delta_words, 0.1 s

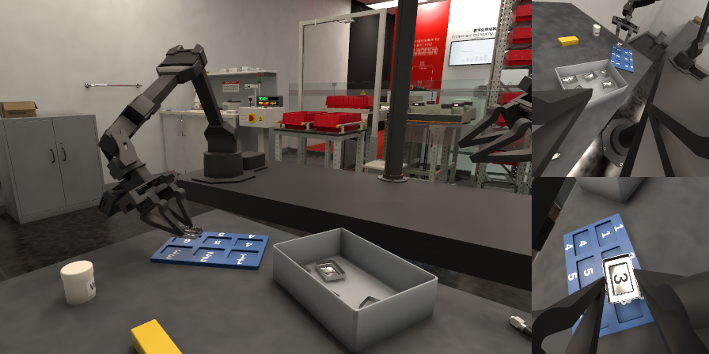R -159 247 590, 60 79 -13, -25 2 -97, 34. L 294 83 471, -78 55 30, 27 -13 95, 66. Camera 1107, 0 25 97, 100 1 0

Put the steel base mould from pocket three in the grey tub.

R right 35 up 23 near 17 tipaway 1 cw 6 tipleft 1 close 10 L right 0
